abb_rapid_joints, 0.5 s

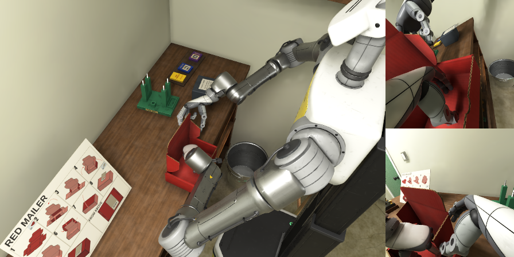R joints 23 48 -61 116 27 -28 77, 507 -53 967, -17 68 -71, 97 25 1, 57, tips 12 10 134, 25 83 135, 6 83 135, -11 44 71. L joints 35 39 -87 108 7 -44 52, 449 27 838, 0 -1 -100, -63 78 -1, 51, tips 13 -16 134, 25 -83 135, 7 -83 135, -11 -44 71. Torso joints 902. Base. Camera 155 700 2014, 26 -56 -79, -90 -44 2
T_ROB_R: MoveAbsJ [23.0,47.8,-61.1,116.3,26.8,-28.4,76.9], vmax, fine, tool0;
T_ROB_R: g_MoveTo 57.3;
T_ROB_R: Set_thumb [12.0,10.0,133.6];
T_ROB_R: Set_index [25.0,83.4,135.0];
T_ROB_R: Set_middle [6.5,83.5,135.1];
T_ROB_R: Set_ring [-10.7,43.5,71.1];
T_ROB_L: MoveAbsJ [34.7,38.6,-87.1,108.2,6.9,-43.5,51.7], vmax, fine, tool0;
T_ROB_L: g_MoveTo 50.7;
T_ROB_L: Set_thumb [12.9,-15.8,133.6];
T_ROB_L: Set_index [25.3,-82.9,135.4];
T_ROB_L: Set_middle [6.6,-82.5,135.0];
T_ROB_L: Set_ring [-10.5,-43.9,70.6];
Set_torso [901.7];
Set_base [0.0,0.0,0.0];

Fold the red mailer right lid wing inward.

T_ROB_R: MoveAbsJ [22.3,54.2,-59.9,117.3,29.7,-22.2,74.6], vmax, fine, tool0;
T_ROB_R: g_MoveTo 51.3;
T_ROB_R: Set_thumb [12.4,15.7,133.5];
T_ROB_R: Set_index [25.0,83.6,135.0];
T_ROB_R: Set_middle [6.4,83.7,135.1];
T_ROB_R: Set_ring [-10.7,43.5,71.2];
T_ROB_L: MoveAbsJ [33.9,38.4,-86.9,107.0,6.2,-42.6,51.7], vmax, fine, tool0;
T_ROB_L: g_MoveTo 49.8;
T_ROB_L: Set_thumb [12.9,-17.8,133.8];
T_ROB_L: Set_index [25.4,-83.7,134.9];
T_ROB_L: Set_middle [6.5,-83.7,135.6];
T_ROB_L: Set_ring [-10.5,-43.9,70.2];
